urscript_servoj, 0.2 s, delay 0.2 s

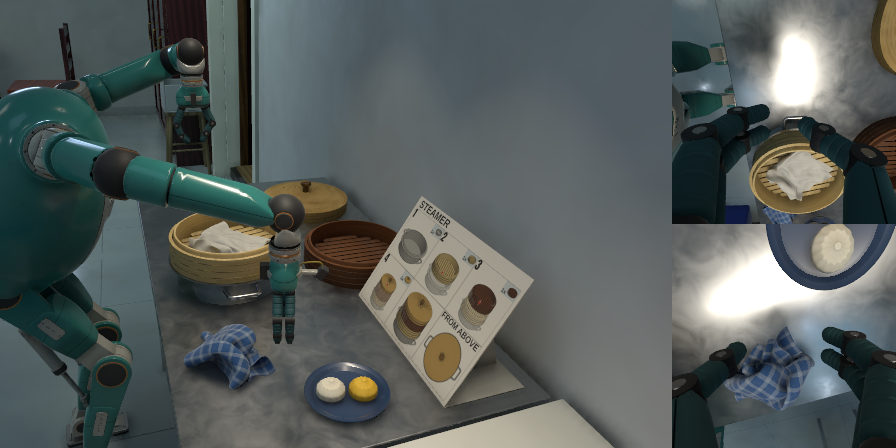R joints 88 97 -85 60 -69 77 -92, 455 -656 123, 1 -1 -100, -29 -96 1, 72, tips 0 -45 145, 12 44 147, -12 44 146. L joints 123 49 -63 109 -68 101 87, 385 35 304, 0 0 -100, 100 -8 0, 27, tips 0 22 145, 12 -22 146, -12 -21 147. Torso joints 417. Base. Camera 197 -1533 764, 34 84 -42, 93 -35 6
servoj([1.5399, 1.6960, -1.4848, 1.0457, -1.2034, 1.3433, -1.6036]) # right
rq_move(110) # right
set_thumb([0.000, -0.045, 0.145]) # right
set_index([0.012, 0.044, 0.147]) # right
set_middle([-0.012, 0.044, 0.146]) # right
servoj([2.1532, 0.8548, -1.1019, 1.9070, -1.1791, 1.7587, 1.5242]) # left
rq_move(201) # left
set_thumb([0.000, 0.022, 0.145]) # left
set_index([0.012, -0.022, 0.146]) # left
set_middle([-0.012, -0.021, 0.147]) # left
set_torso([0.417])
set_base([0.000, 0.000, 0.0000])

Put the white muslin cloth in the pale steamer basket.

servoj([1.5403, 1.6936, -1.4849, 1.0425, -1.2034, 1.3449, -1.6044]) # right
rq_move(109) # right
servoj([2.1525, 0.8543, -1.1024, 1.9050, -1.1798, 1.7592, 1.5226]) # left
set_middle([-0.012, -0.021, 0.146]) # left
set_base([0.028, -0.052, 0.0030])
